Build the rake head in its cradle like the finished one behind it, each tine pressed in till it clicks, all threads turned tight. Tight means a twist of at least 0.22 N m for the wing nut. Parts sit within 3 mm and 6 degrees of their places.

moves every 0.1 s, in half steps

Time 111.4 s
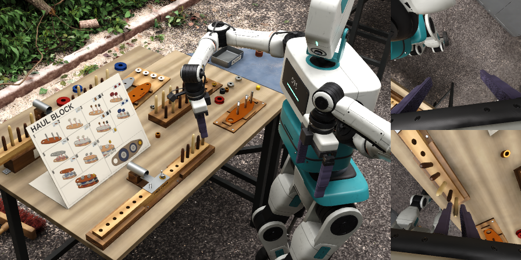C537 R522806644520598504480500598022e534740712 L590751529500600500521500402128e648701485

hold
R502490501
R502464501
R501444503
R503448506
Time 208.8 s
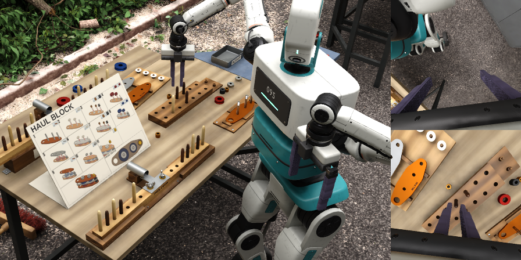C537 R496806722501600500600499502022e560701731 L586751516500600500540500408128e652702486

R501548498
R503538499
R500520500
hold
hold
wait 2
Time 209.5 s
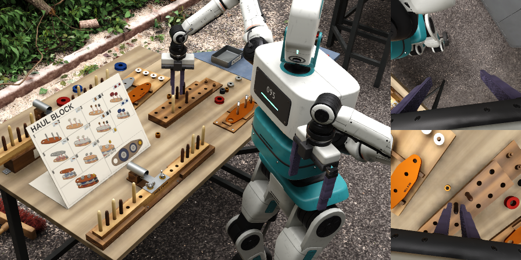C537 R496814722500600500600500502022e556703732 L586750516500600500540500408128e652702486

R500500500500500500478
hold
hold
hold
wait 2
R500494500
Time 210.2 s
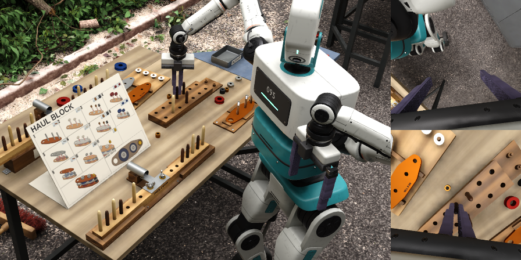C537 R496814722500600500600500502010e556703732 L586750516500600500540500408128e652702486

R498466499
R497434494498498504500
R489412474494494506500
R480406450492488510500
R469418424490484510500e518500501
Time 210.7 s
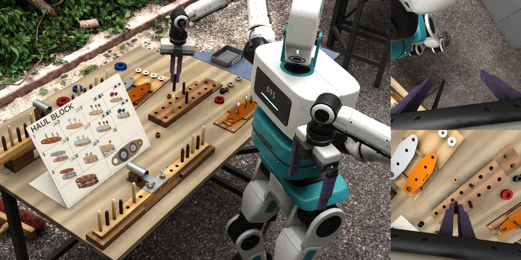C537 R492794714494600496599506509010e564698730 L586750516500600499540500408128e652701486

R461434405489484512500e497514505
R454452393490482515500
R451466386491478516500
R449476385492476514500
R449482385492476514500
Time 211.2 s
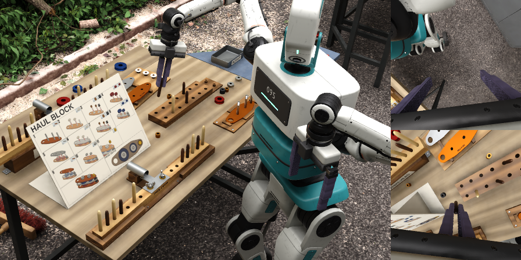C537 R479782684483598486594520527010e556704732 L586750516500600500540500408128e652701486

R450490383495474513500
R453494383498472515500
R453498383499470513500
R454502385502468513500
R455508384505466512500e387630428
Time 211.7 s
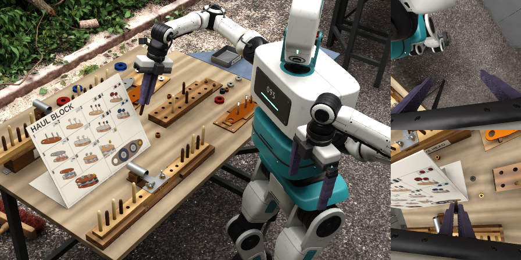C537 R466782652476595481579530553010e528730726 L586750516500600499540500408128e652702486

R458512381506464510500
R461514380509462509500
R465518380511460509500
R470520381513458505500
R473524383514458503500
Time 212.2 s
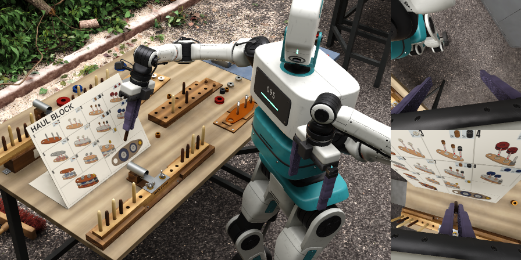C537 R455786619479596483552526581010e502750696 L586750516500600499540499408128e652701486

R479528381513458501500
R485530382514456499500
R493532384514454499500
R500536384514454496500
R509538384513456493500
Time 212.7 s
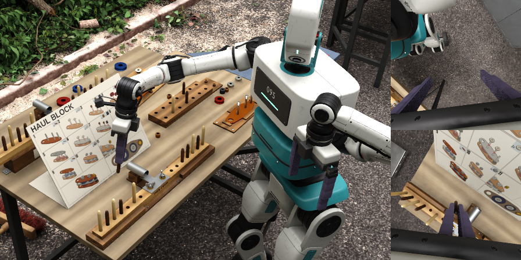C537 R452795587488599490513511599010e491750662 L586750516500600499540499408128e652701486

R520538385514458492500
R529538397512460491500
R532534413509464491500
R531528435507472492500
R526520457504480493500
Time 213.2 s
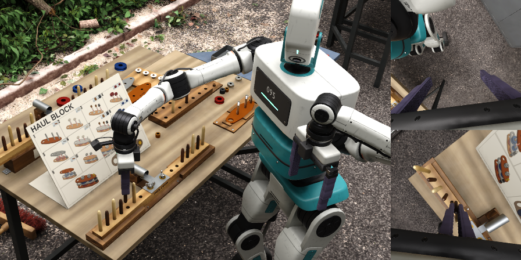C537 R460804563499600500481500598010e495745631 L586751516500600499540499408128e652701486

R514512478503488495500
hold
R500500500
hold
hold
R500504500
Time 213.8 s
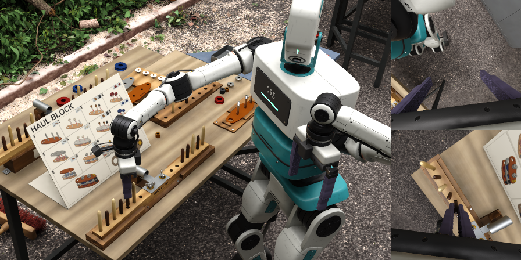C537 R461804562500600500477500597011e497744627 L586750516500600500540500408128e652702486

R501508498
R501516498
R500522500
R500528500
R500530500
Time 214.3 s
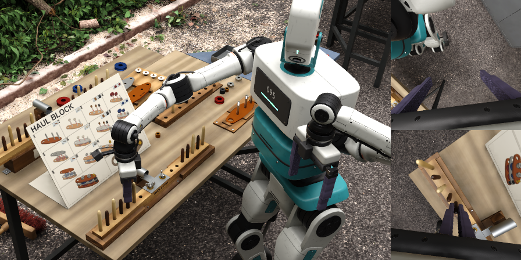C537 R461809561500600500477500597011e498746626 L586750516500600500540500408128e652702486

R500530500
R500530500
R499532502
hold
R502520501
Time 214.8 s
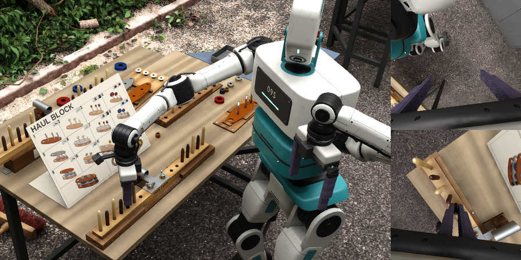C537 R461812561500600500477500597011e498747626 L586750517500600499540500408128e652702486

R502510501
hold
hold
hold
R500500500500500500500
hold
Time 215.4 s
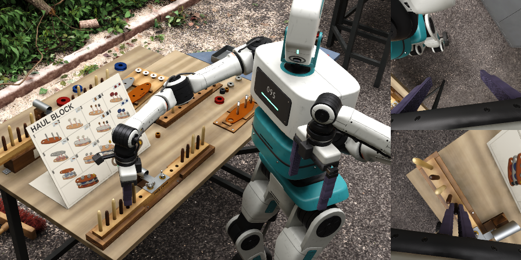C537 R461812561499600500477500597011e498748627 L586750516500600500540500408128e652702486

hold
hold
R500500500500500500511
hold
hold
hold
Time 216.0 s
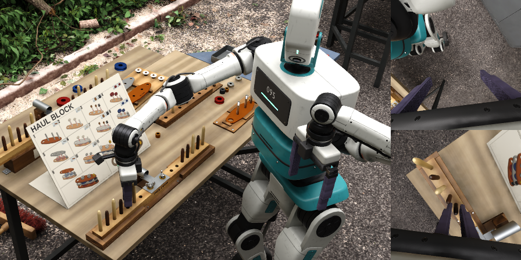C537 R461812561499600500477500597022e498748627 L586750516500600500540500408128e652701486

hold
hold
R500488500
R500458500501502498500
R500430504498502499500
R498416512497500501500
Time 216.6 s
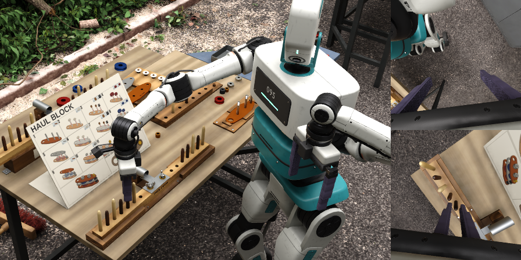C537 R461803561500600499478500598022e496744628 L586750516500600500540500408128e652701486

R491424534496498503500
R485448565494498503500
R484476596492500502500
R489498615491500504500
R499510625491500504500
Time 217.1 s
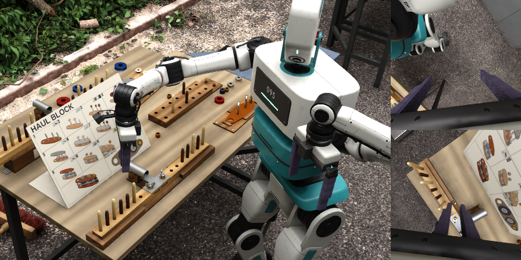C537 R458791582495600493477506597022e490745653 L586750516500600500540500408128e652702486

R509514628492498502500e513536642
R516514628492498502500
R525510625495500502500
R529506626495500502500
R534504624
